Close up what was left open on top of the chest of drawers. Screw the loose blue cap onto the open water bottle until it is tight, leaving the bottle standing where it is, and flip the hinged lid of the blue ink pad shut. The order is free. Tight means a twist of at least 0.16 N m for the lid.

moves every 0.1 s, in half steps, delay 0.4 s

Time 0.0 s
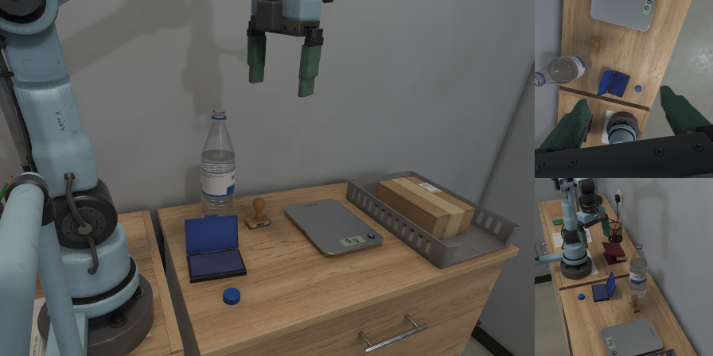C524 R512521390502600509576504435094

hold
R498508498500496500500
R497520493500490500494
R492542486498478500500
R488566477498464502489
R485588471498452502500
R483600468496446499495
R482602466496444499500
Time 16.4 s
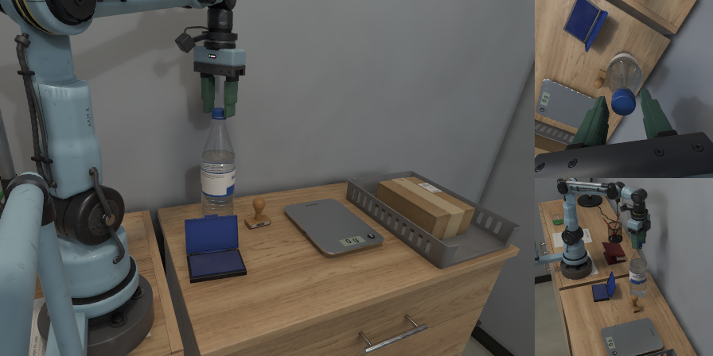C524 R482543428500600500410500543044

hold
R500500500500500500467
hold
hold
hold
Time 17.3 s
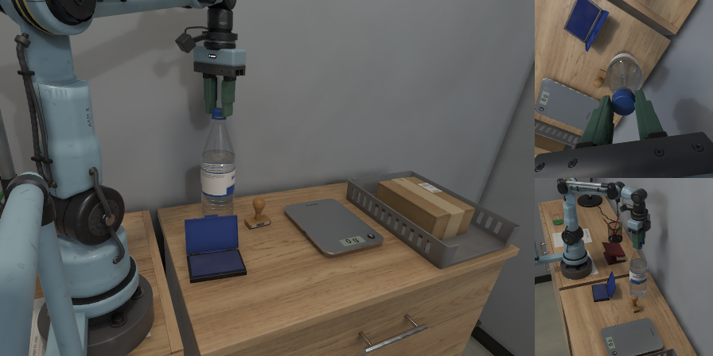C524 R482543428500600500410500543031

R500510500500516500500
R500514500500532500500
R500514500500538500500
R500516500500538500500
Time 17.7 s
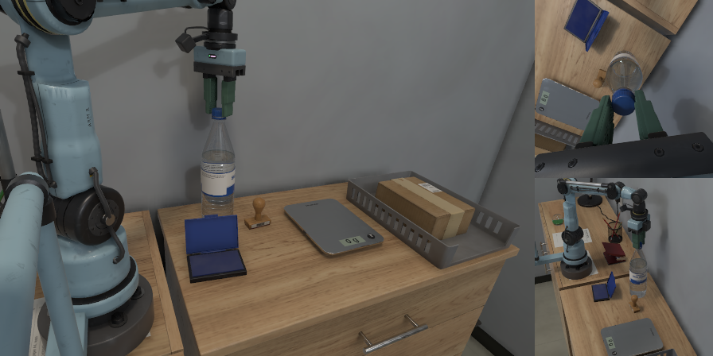C524 R482543428500600500410500544031

R500516500500538500500
R500516500500538500500
R500516500500538500500
R500516500500538500500
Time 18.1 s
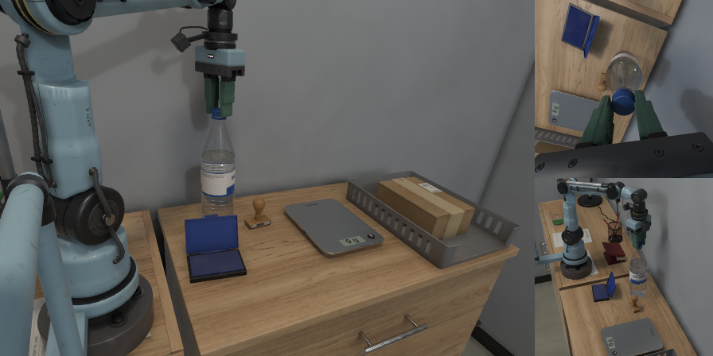C524 R482543428500600500423500564031

R500516500500538500500
R500516500500538500500
R500516500500538500500
R500516502500538500500
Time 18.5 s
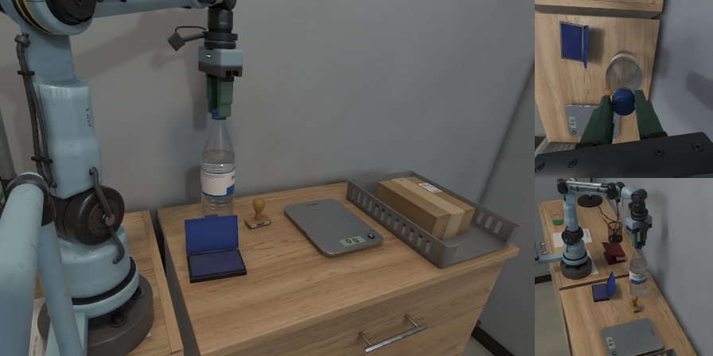C524 R482543428500600500442500582031

R500516502500538500500
R500516502500538500500
R500516500500538498500
R500516500500540498500
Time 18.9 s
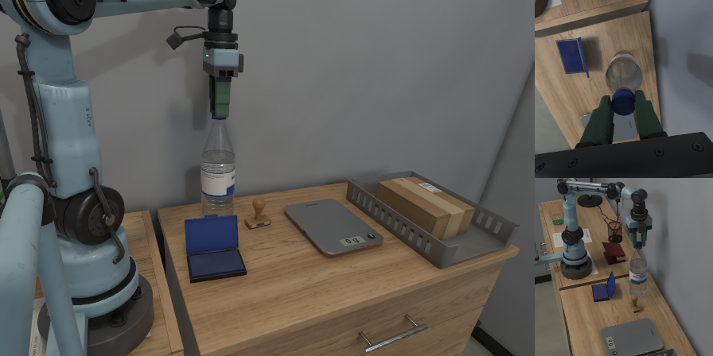C524 R482543428500600500465500594031

R500516500500538500500
R500516502500532500500
R502516502502528500500
R502514500502522500500
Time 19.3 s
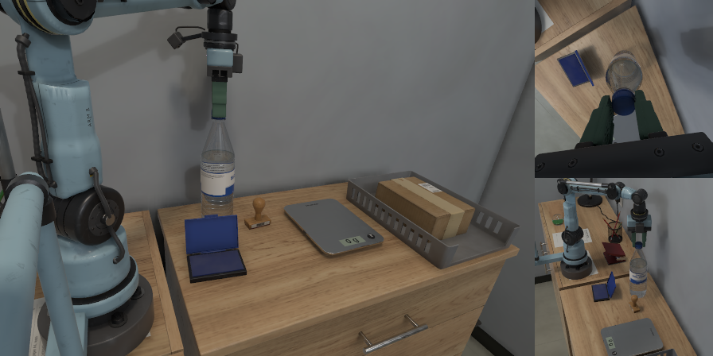C524 R482543428501600500490500600031

R502514500500514498500
hold
R500514500500502500500
hold
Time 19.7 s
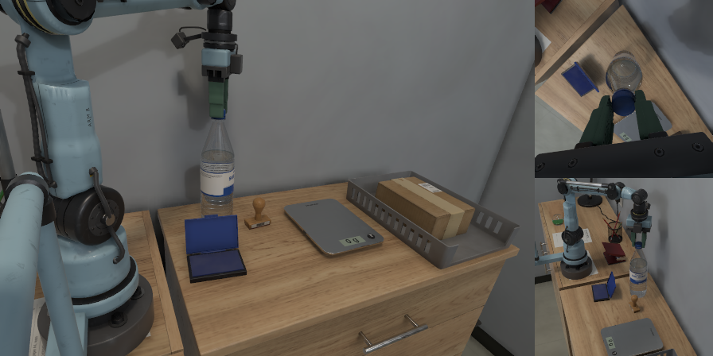C524 R481543428500600500509500600031

hold
R500514500500510500500
R500516500500516500500
R500516500500520500500
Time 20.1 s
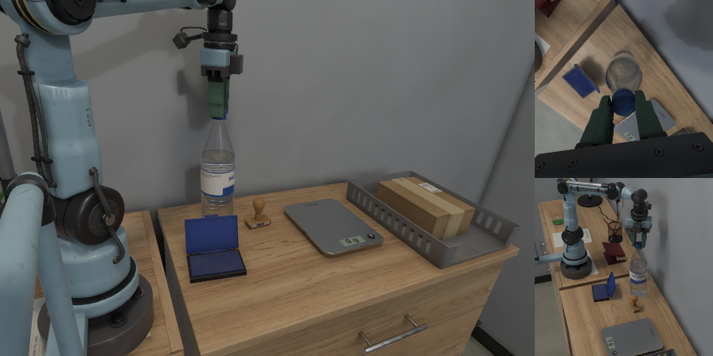C524 R482543428501600500511500599031

R500516500500518500500
R500516500500512500500
hold
hold
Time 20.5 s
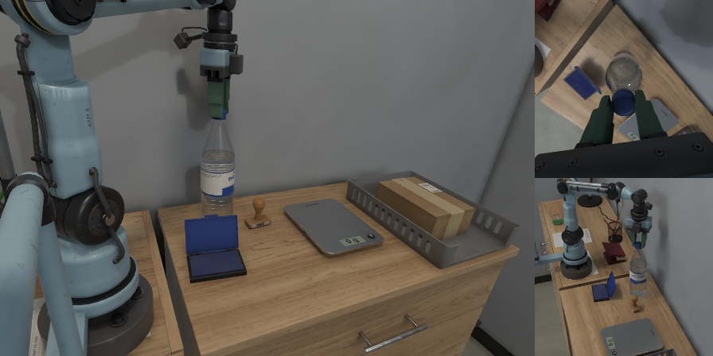C524 R482544428501600500519500598031

R500508500
R500502500500502500526
hold
hold
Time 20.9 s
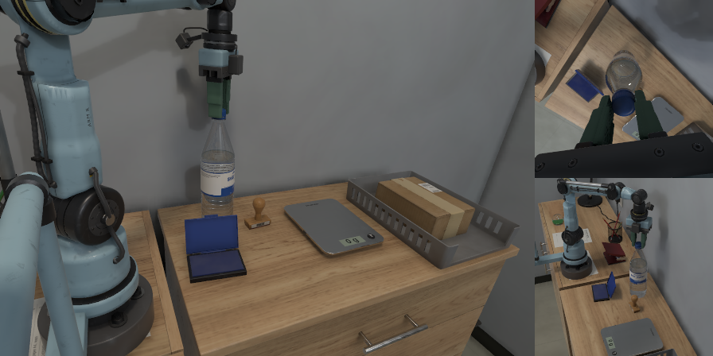C524 R482544428501600500523500597031

hold
hold
hold
hold
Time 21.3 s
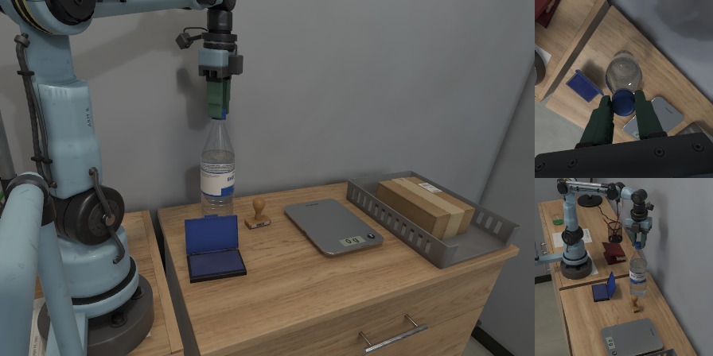C524 R482544428501600500523500597032

hold
R500490500
R500480500500500500491
R498466491500494498500
R496460479499482496461
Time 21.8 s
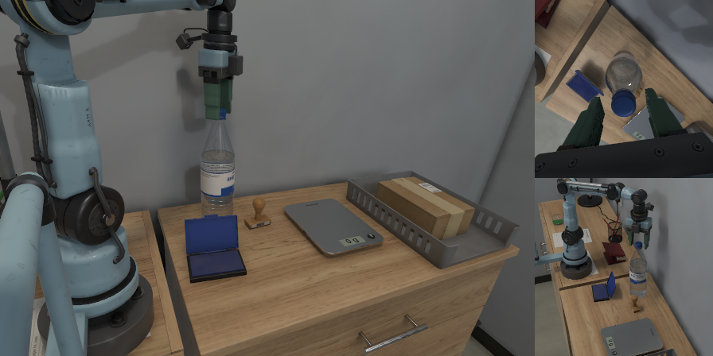C524 R482544428501600500524500597057

R488474455498458489500
R483496436499438486465
R485526436501428482500
R493550450503424482486
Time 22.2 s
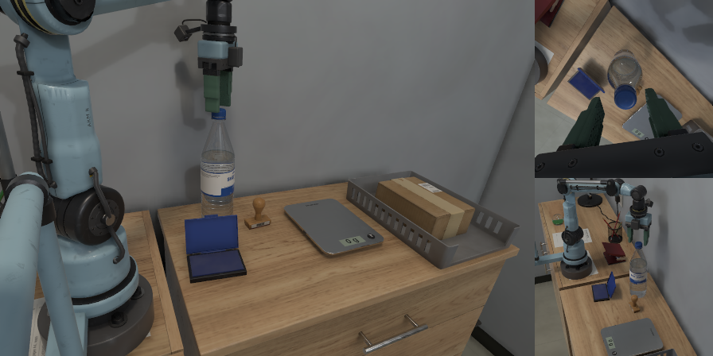C524 R481538426502600500518500598043

R498570465505424483500
R501578474507426483500
R502588478511424484500
R504594480513426486500
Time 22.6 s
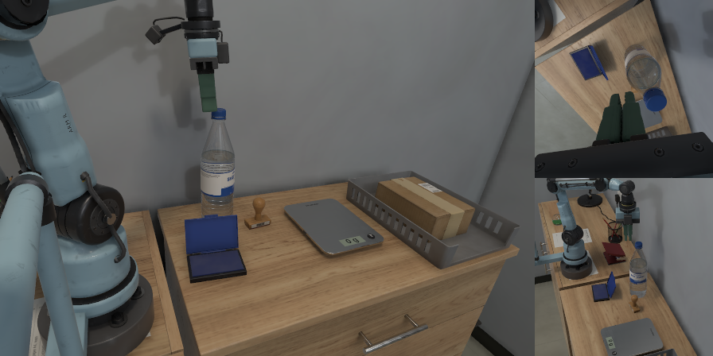C524 R478542414513599505470499595000

R503596482512428488500
R503594482514428490500
R501590482516430493500
R501580484515438495500
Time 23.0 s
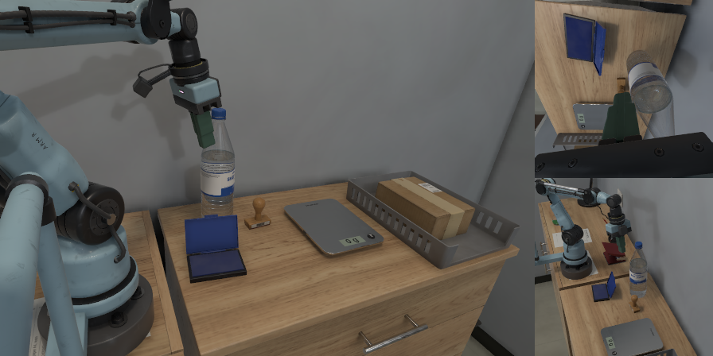C524 R479560409518596521425499567000

R502558488511454496500
R501536492507470497500
R501516496502484498500
hold
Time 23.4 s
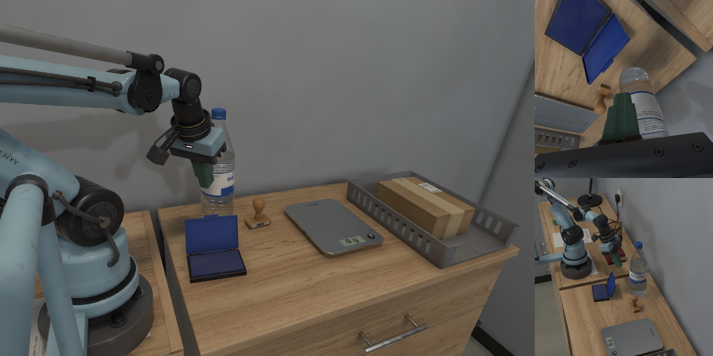C524 R479579406509592539403499524000

R500500500
hold
hold
R501502508
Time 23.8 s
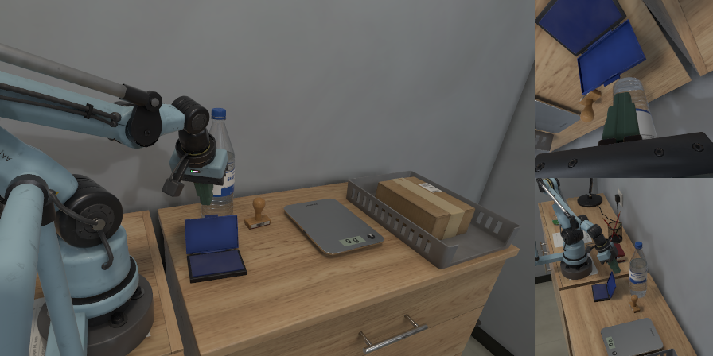C524 R480583405505590543401500510000

R501506518
R500516533498500502500
R501530539
R501544529
R500548510
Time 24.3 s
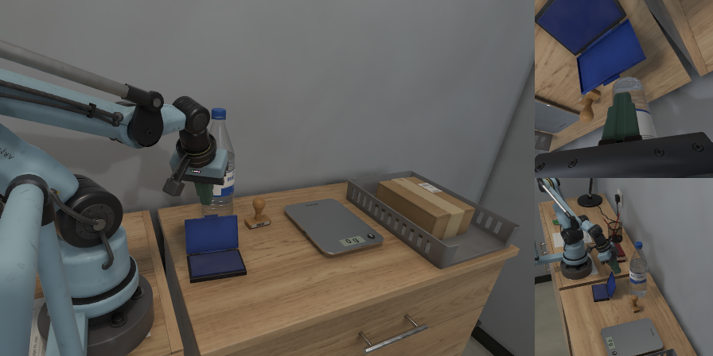C524 R480584407505591542401500510000

R504536491
R508516477
R510498469
R510488467
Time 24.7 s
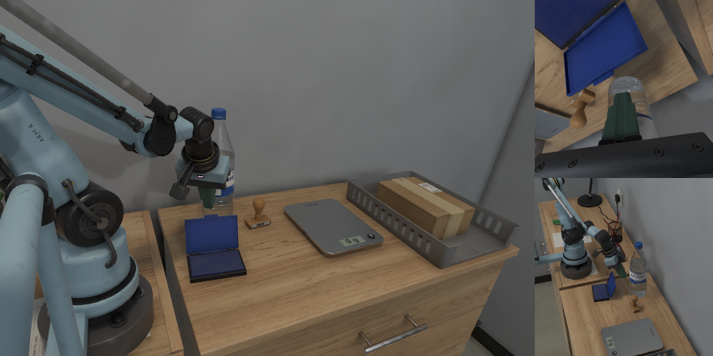C524 R480592412504591541401500510000

R510484465
R512484466
R512484466
R513488464
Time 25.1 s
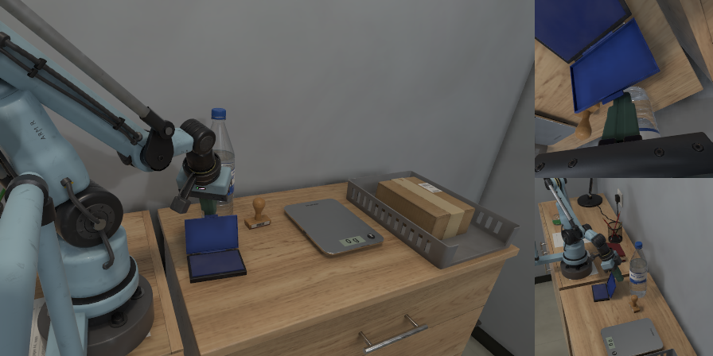C524 R482593407504591541401500510000

R514496456
R517506450
R517520450
R517534452500500500500
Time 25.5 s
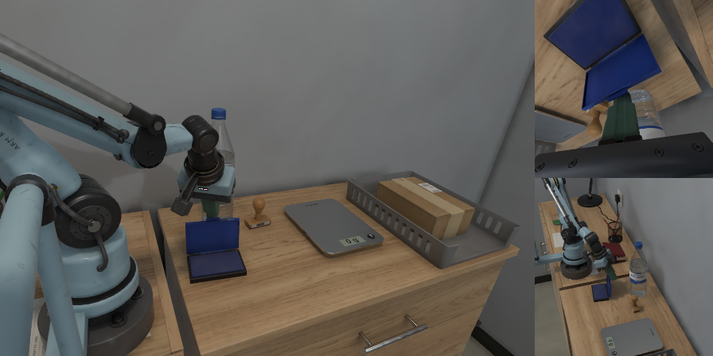C524 R484590399504591541401500510000

R514544456
R513546462
R509538475
R502520488
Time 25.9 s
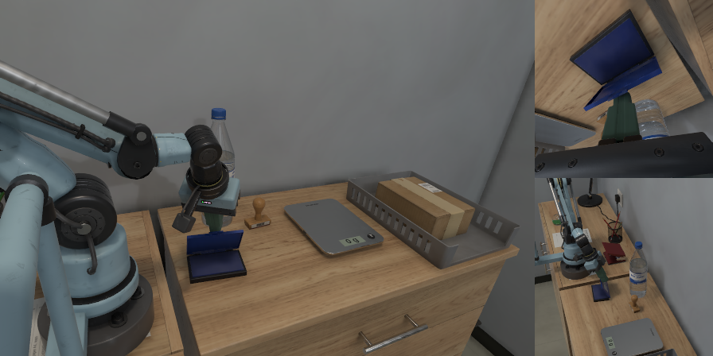C524 R488594389504591542401500510000

R500506498
hold
hold
R500500500
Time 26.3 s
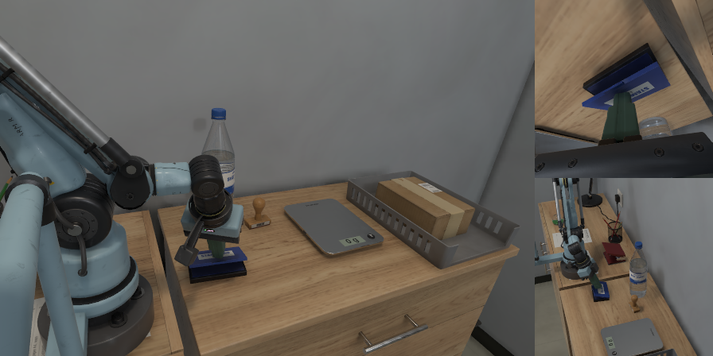C524 R489601384504591542401500510000

hold
R500496500
R500488500
R500474498500500500510
R501458496500500500508
R499442492500500500540
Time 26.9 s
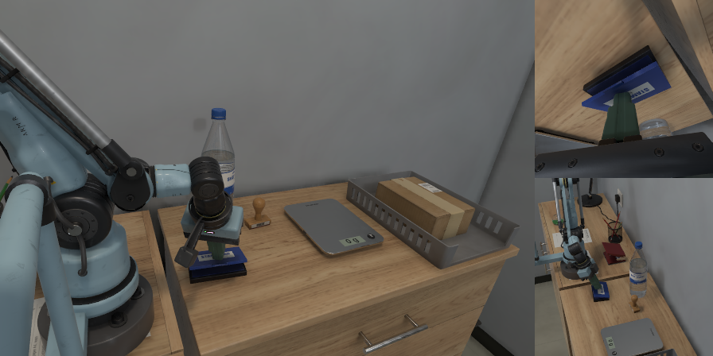C524 R489601384504591542401500510000

R497434483500500500540
R496428477500500500540
R497428473500500500540
R497436475502500500540
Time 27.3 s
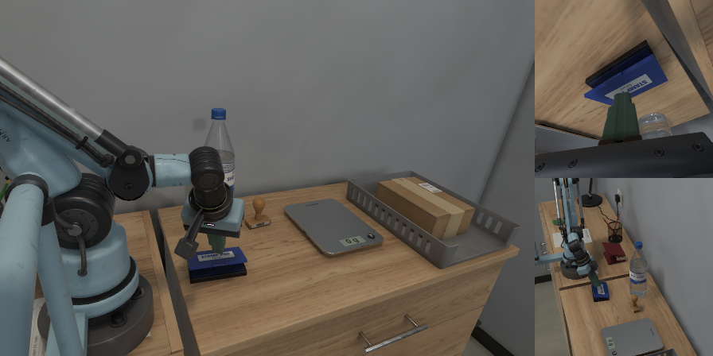C524 R489594383504591541401500510000

R497454481502500500540
R500472490500500500540
R501488496500500500540
R500496500500500500540
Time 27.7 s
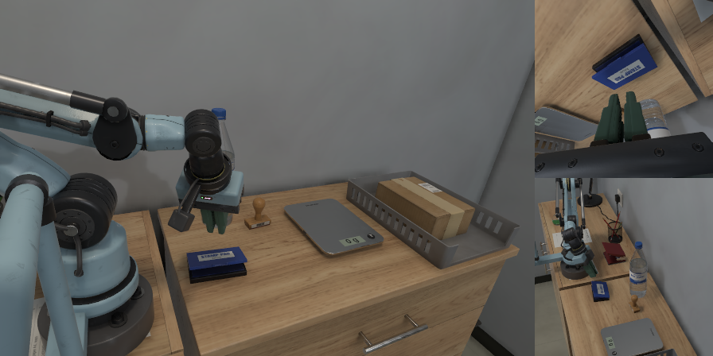C524 R489580378504591541401500510024

R500500500500500500540
R500500500500500500540
R500500500500500500540
R500500500500500500528
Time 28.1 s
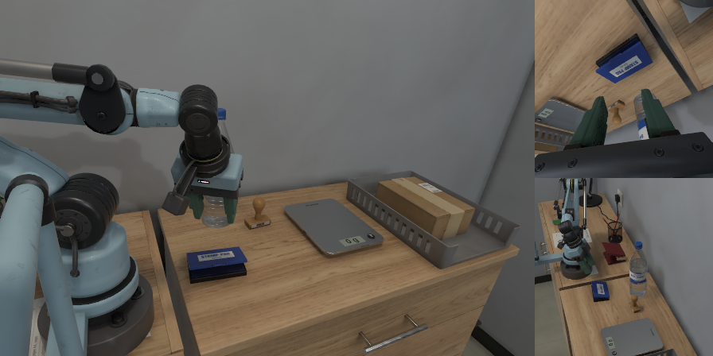C524 R489574376504591542401500510047

hold
hold
hold
hold
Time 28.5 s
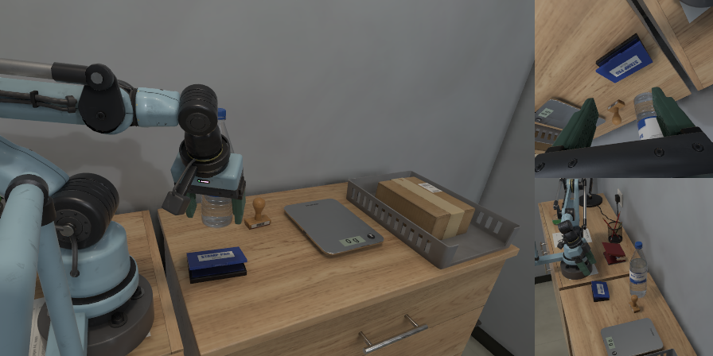C524 R489574376504591542401500510087

R500508502498500500460
R501516506496498501460
R502530511494498501460
R503542515490496500500
R503552519488496500460
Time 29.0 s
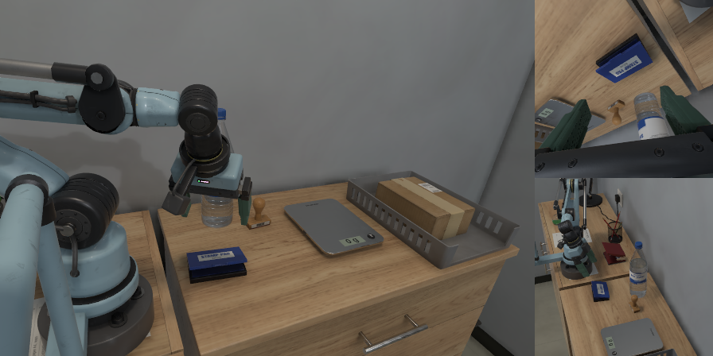C524 R489575376504591542401500510094

R502554521488496500460
R503556519488496500460
R503554519488496500460
R503550515490496500473
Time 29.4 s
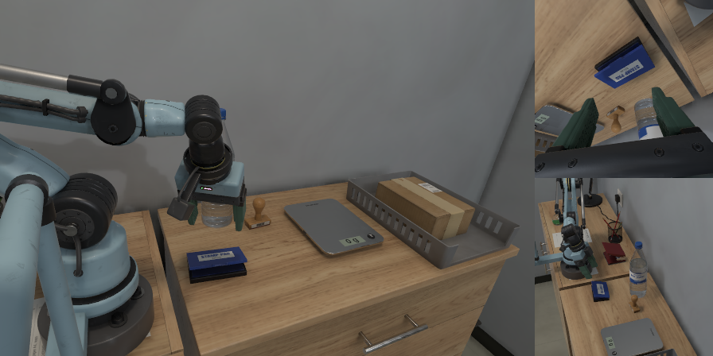C524 R489582379503593536400500508059

R502546511494498501500
R501542504
R500538500
R501534496
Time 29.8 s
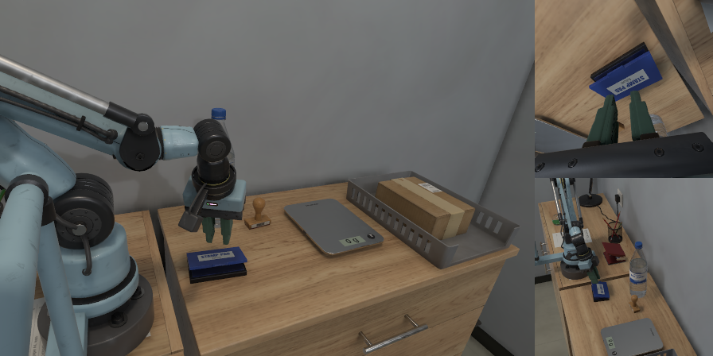C524 R489593383502596528400500505006

R501530494
R501524496
R500518498
R500512500
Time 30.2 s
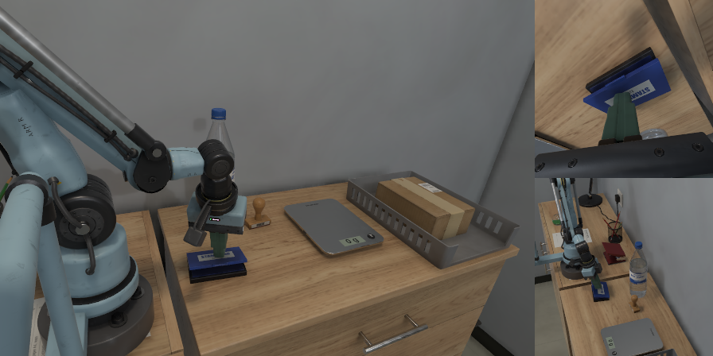C524 R490602384501596526400500505000

R500502500500500500510
R500500500500500500505
hold
hold
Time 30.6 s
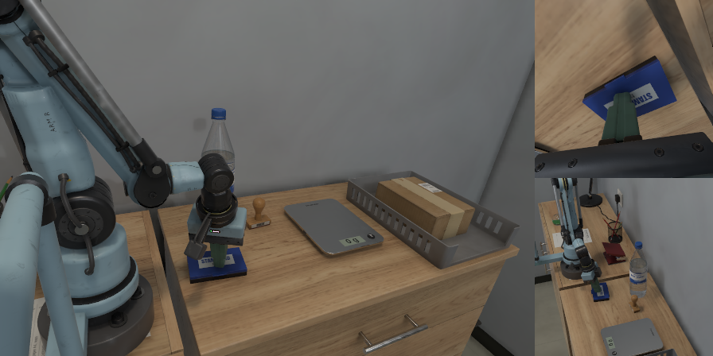C524 R490605383501596526400500505000

hold
hold
R500492500500500500512
R500480500500500500522
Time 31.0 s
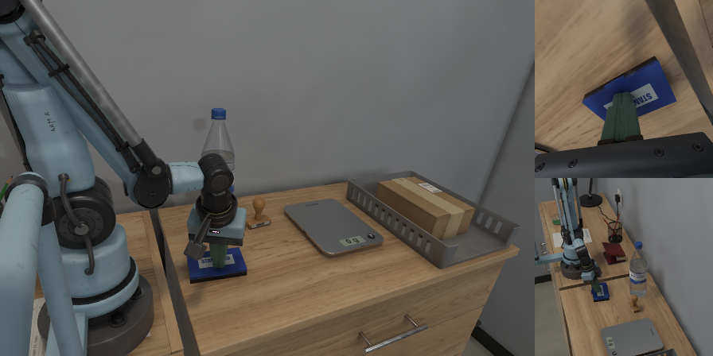C524 R490606383501596526400500505008

R502462502502500500500
R506446503504500499540
R509430506510500500540
R512420510514500499540
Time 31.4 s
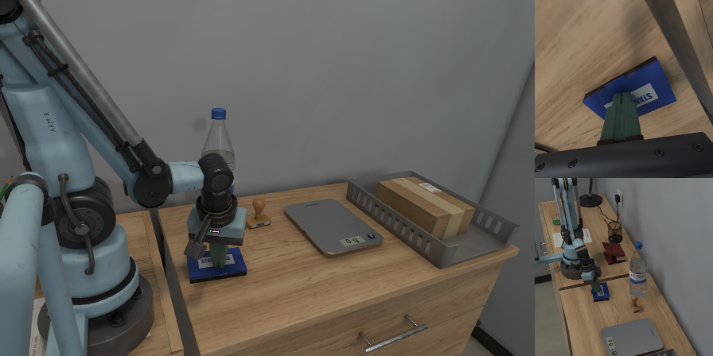C524 R490604383501596526400500505000

R514420513514500499540
R512426510514500499540
R511444508512500500540
R507464505508500499527
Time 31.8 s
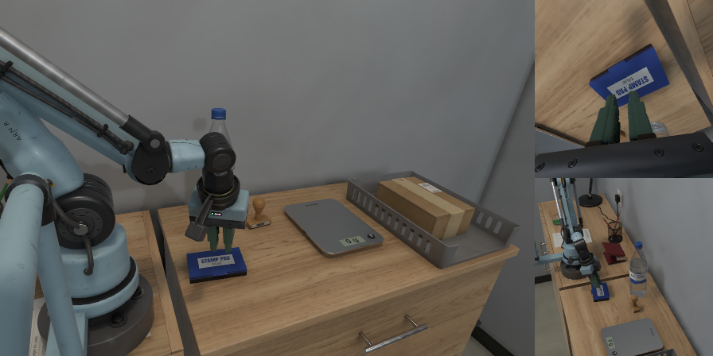C524 R491592384501595531400500505031

R504484503
hold
hold
hold
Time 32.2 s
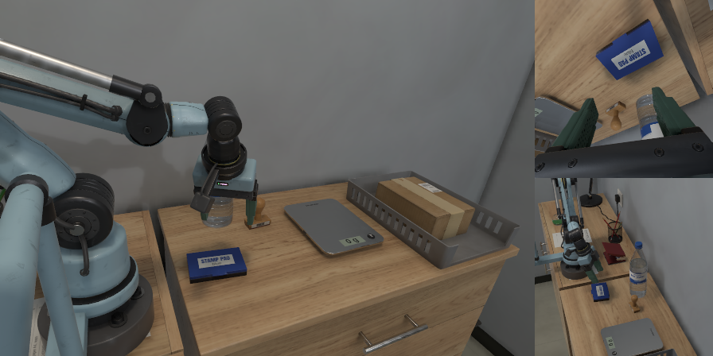C524 R493579386502592539400500505088

hold
hold
hold
hold
